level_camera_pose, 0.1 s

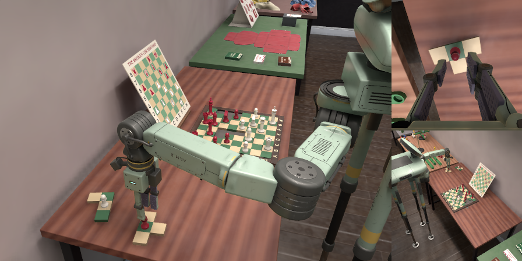R -128 650 658, 0 100 1, 39 -1 92, 35. Base. Camera 731, 0 53 85, 100 -1 0
R468663415500600501539499592035 B500500500

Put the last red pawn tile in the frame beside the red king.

R468663414500600500539500592035
